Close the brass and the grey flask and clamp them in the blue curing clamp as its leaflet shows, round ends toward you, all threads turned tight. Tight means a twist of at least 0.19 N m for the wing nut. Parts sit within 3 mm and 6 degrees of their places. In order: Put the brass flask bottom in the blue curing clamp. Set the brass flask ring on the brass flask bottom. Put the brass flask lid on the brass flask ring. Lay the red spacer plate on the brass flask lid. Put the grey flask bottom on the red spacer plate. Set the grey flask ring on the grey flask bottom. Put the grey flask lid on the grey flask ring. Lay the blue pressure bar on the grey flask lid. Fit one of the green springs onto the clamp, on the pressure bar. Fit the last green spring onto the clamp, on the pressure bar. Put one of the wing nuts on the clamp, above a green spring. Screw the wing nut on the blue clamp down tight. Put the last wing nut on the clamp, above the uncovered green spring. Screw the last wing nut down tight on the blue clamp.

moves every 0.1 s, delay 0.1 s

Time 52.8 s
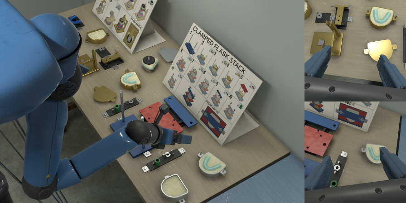C545 R518797501555567549581472448094e417762431 L423798601543579544549521415094e355767510

hold
B501502496
B504508485
B508517471
B513525457
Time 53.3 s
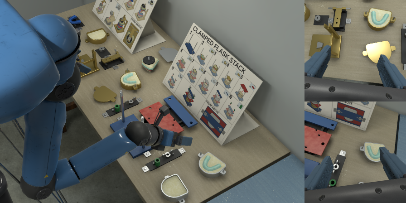C545 R518797498557567547578472444094e414762433 L428797602545579542545521413094e356767515

B516531446
B519536438
B521539433
B522540429
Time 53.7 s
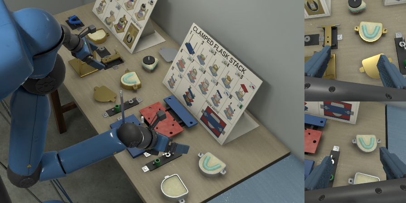C545 R515797490565567535566472431094e402762445 L446798609552579533528520406094e359767536

B521539429
B520537433
B518533440
B515528449
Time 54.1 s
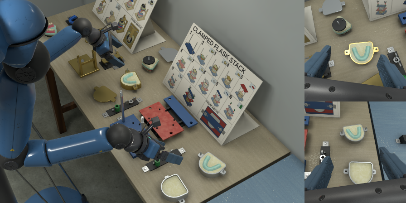C545 R511797481571567521551472418094e390762459 L468798612557579521508520402094e368767557

B511522461
B507515474
B503506488
hold
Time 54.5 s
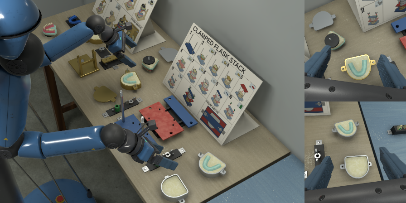C545 R509797477573567515543472414094e387762466 L478798612559579516500520402094e373767566

hold
hold
hold
hold
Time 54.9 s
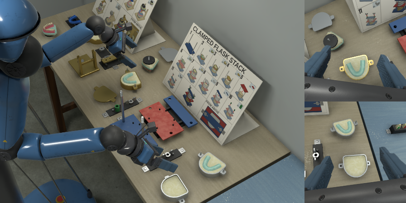C545 R509797476573567515544472414094e387762466 L477798610559579517500521402094e373767565

L499505501501507505500 B500500500
L498508498503514510500
L497511497505521513500
L496515498505527516500
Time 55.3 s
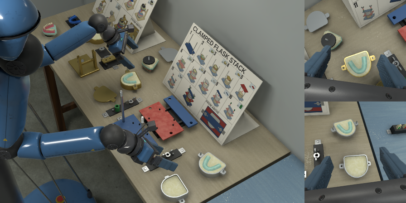C545 R509797476573567515544472414094e387762466 L476801610551586509478523405094e377767568

L495518499503532518500
L494520499501535518500
L493519500499534515500
L494516500498532511500
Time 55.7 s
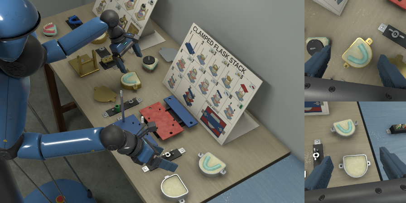C545 R509797476573567515544472414094e387762466 L474810609528596491430514430094e389765575

L495516499496528509500
L495518498496523507500
L496519499497518505500
L497518500497513503500
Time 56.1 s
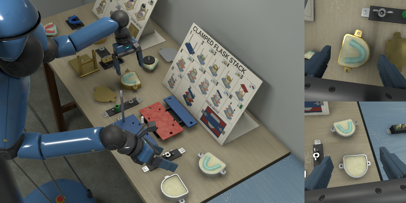C545 R509797476573567515544472414094e387762466 L472818609511597479409502460094e397763580

L499511500498507501500
hold
hold
hold
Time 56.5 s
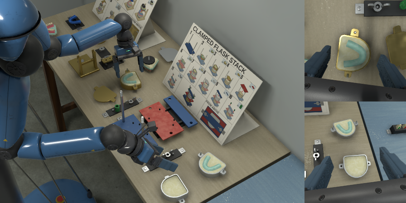C545 R509797476573567515544472414094e387762466 L472821609509597476406500465094e398762581

hold
L500500500
L500506500
L499516500
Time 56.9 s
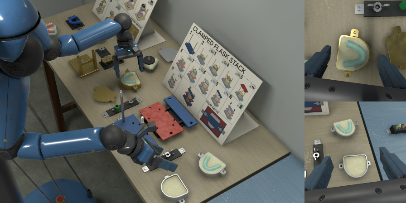C545 R509797476573567515544472414094e387762466 L472822609509597476406500465094e398762581

L499522500
L499522500
L500518500
L500514500
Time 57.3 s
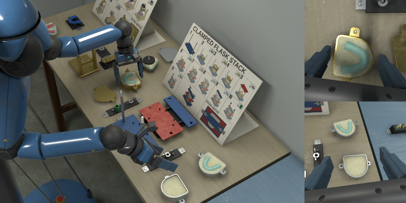C545 R509797476573567515544472414094e387762466 L471831609509597476406500465094e399762581

L500509500
hold
hold
hold
L500500500500499500479
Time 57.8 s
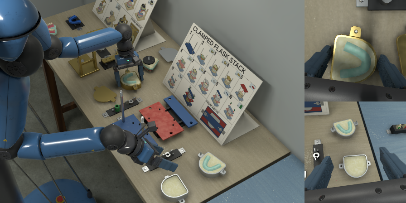C545 R509797476573567515544472414094e387762466 L471833609509597476406500465094e399762581

hold
hold
hold
hold
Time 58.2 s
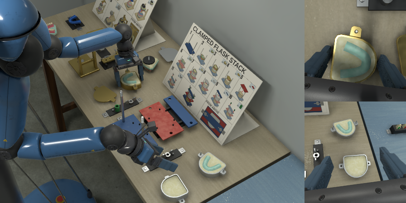C545 R509797476573567515544472414094e387762466 L471833609509597476407500464087e399762581

hold
hold
hold
L500492500
L500480500500501500500
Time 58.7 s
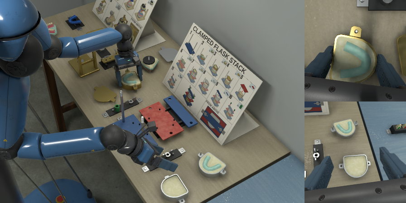C545 R509797476573567515544472414094e387762466 L471833609509597476407500464083e399762581

L501465497
L502452492501500500500
L506448481501498500500
L512452466501497501500
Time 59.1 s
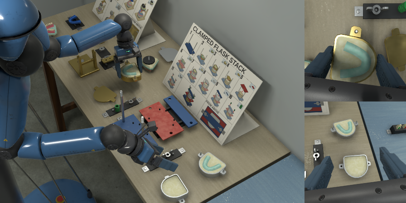C545 R509797477573567515544472414094e387762466 L472817607509597477407500464083e398763580

L514458453501497501500
L514463447501496500500
L512466445500496498500
L511466444500495495500
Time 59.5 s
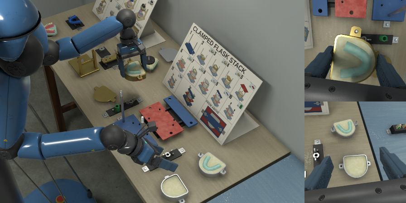C545 R510797476572567515543472414094e387762466 L479798583510597480409501459083e398763573

L509465443500494493500
L506466443498495493500
L502473441497495495500
L499484437497496499500
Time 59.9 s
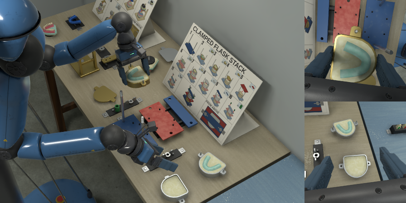C545 R509797476573567515543472414094e387762466 L481785557521596480413508451083e397764567

L497503441498497503500
L494527450499498507500
L494544465500499507500
L496551481
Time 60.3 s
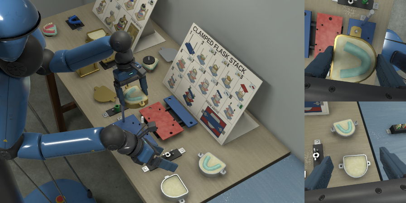C545 R509797476572567515543472414094e387762466 L479795536514597479415501448083e397764562

L497549492499499501500
L498543497
L499535499
L500526500
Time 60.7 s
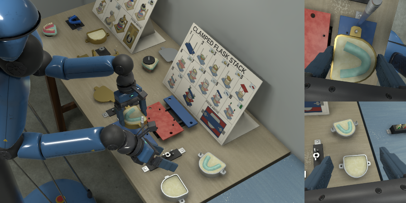C545 R509797477573567515544472414094e387762466 L478814533513597478415499447083e393765562

L500516500
L500506501
hold
hold
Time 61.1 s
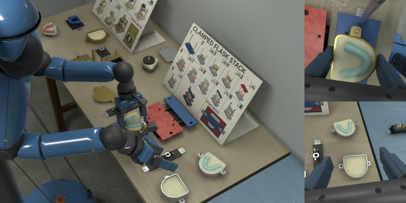C545 R509797476572567515544472414094e387762466 L479819533513597478415500447083e392765562

L499498500
hold
hold
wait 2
L499506499
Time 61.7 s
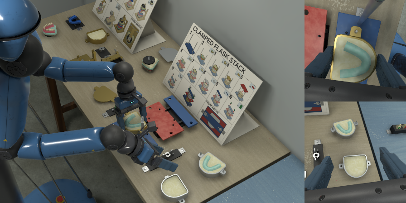C545 R509797476572567515544472414094e387762466 L478819533513597478415500447083e392765562

L499514499501499500500
L500516500
L500514500
L500510500
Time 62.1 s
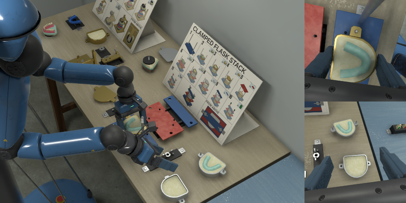C545 R509797476573567515544472414094e387762466 L478825533513597479415500447083e392765562

L499506500
L500504501
L499504501
L500503500
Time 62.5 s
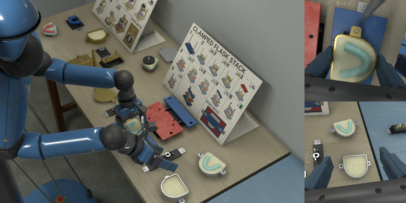C545 R509797476573567515544472414094e387762466 L478829533513597479415500447083e393765562

L500502500
L500501500
L499500500
hold
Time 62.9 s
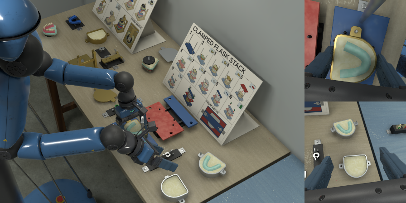C545 R509797476573567515544472414094e387762466 L478830533513597479415500447083e393765562

hold
L499501500500500500510
hold
hold
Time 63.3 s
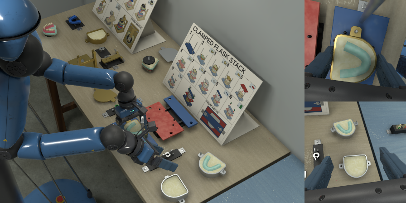C545 R509797476573567515544472414094e387762466 L478830533514597479416500446087e392765562

hold
hold
hold
L500492500
L500479500
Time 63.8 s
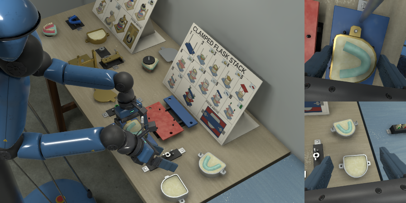C545 R509797476573567515544472414094e387762466 L478829533513597479416500447093e392765562

L500465500
L500453500
L500444505500498498500
L501440513499496496500
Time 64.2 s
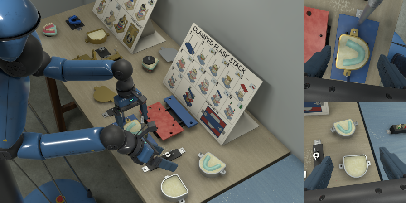C545 R509797476573567515544472414094e387762466 L478809534515597479416502446093e392765562

L500441524498494492500
L499445535498491489500
L496454545498488486500
L493467554498486482500
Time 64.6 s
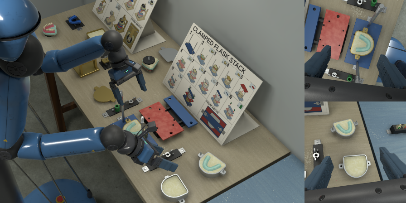C545 R509797476573567515544472414094e387762466 L478785548534592479425513435093e386766565

L491484560499484480500
L488499564500482480500
L486510565501480482500
L485515565502480484500
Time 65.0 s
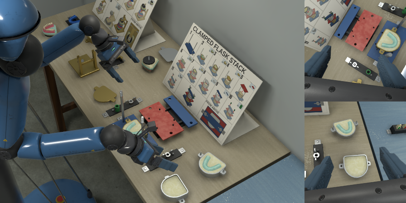C545 R509797476573567515544472414094e387762466 L473783576562578491451530418093e364766563

L485517566503480488500
L484519566503479492500
L484520566503479495500
L484520566501480499500
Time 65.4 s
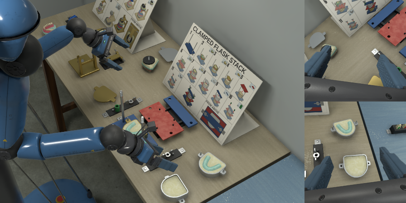C545 R509797476573567515544472414094e387762466 L466791604571569514482538409093e356765555

L484520567499480503500
L484520567497481506500
L483520566495482508500
L481519565494483509500
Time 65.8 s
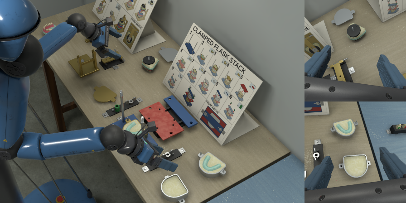C545 R509797476573567515544472414094e387762466 L459799633560575529505533406093e368767560

L479519564492483510500
L477518563490484511500
L475517561488485511500
L472516560487485511500
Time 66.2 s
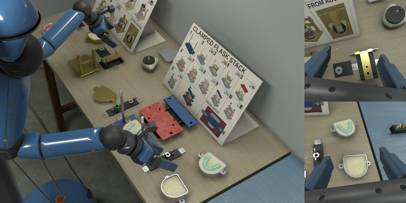C545 R509797476573567515544472414094e387762466 L449807660541587528523520405093e381766577

L471515556487486510500
L470514551488488509500
L472514543489490508500
L477515533490491506500
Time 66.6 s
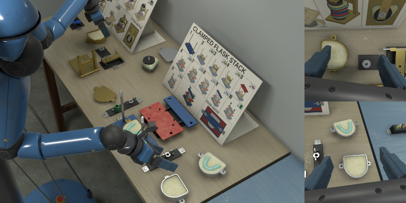C545 R509797477573567515544472414094e387762466 L437814682524596517539506408093e389759600

L482516525493493504500
L486515518495496503500
L491510510497498502500
L496504504
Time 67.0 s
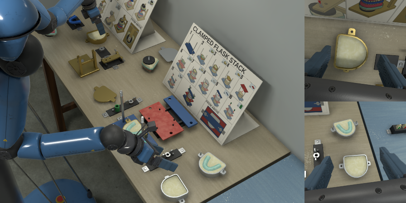C545 R509797476573567515544472414094e387762466 L430820691519598509545500411093e391753611

L499500501
hold
hold
hold
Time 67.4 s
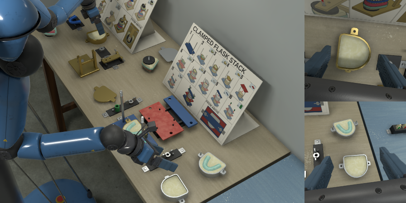C545 R509797476573567515544472414094e387762466 L430821691519598510545500411093e391753611

hold
L501500501
hold
L501500500
hold
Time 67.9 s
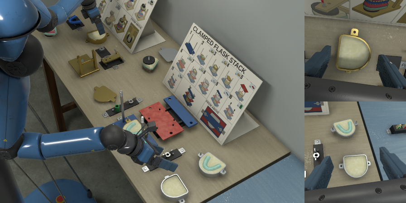C545 R509797476573567515544472414094e387762466 L431821691519598510545500411093e391753611

hold
L499511499500499500500
L499522499
L500523500
L500520500
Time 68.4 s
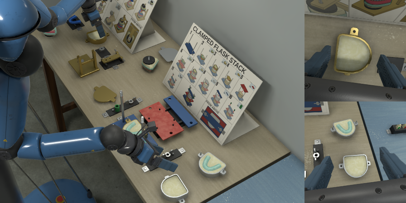C545 R509797476573567515544472414094e387762466 L430827691518598510546500411093e392752613

L500516500
L500511500
L500505500
hold
